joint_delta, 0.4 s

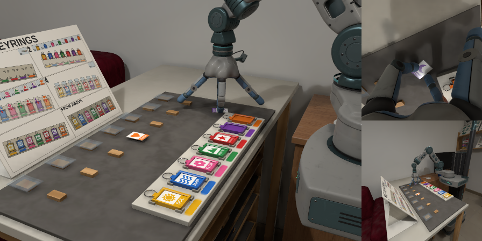R joints 75 -59 31 105 0 44 -129, 474 -271 869, 0 0 -100, -38 92 0, 25, tips 0 -22 158, 124 0 138, 0 22 158, -124 0 138. Torso joints 592. Camera 106 743 1276, 41 -82 -39, -89 -45 0

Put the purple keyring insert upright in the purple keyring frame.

R501500502502500495500491t500505500i501500500m500495500r499500500
